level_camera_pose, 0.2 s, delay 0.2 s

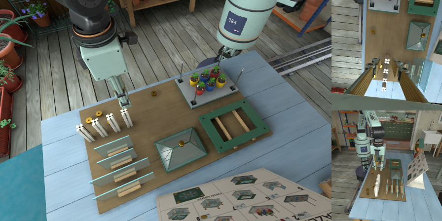R -145 470 329, 2 100 2, 36 1 -93, 40. Base. Camera 680, -1 86 50, 100 1 0
R464617332502600502536501407040 B500500500

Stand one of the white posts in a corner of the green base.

R460627330500600500539500408040
